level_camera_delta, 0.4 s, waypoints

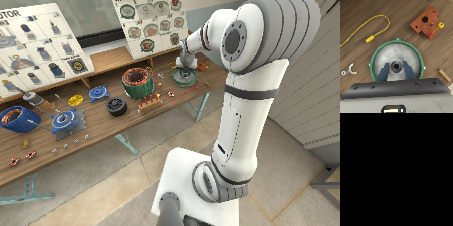R 98 475 606, 6 93 37, 99 -1 -14, 39. Camera 1316, 0 84 54, 100 0 0

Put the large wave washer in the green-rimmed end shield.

R499488498500500500507
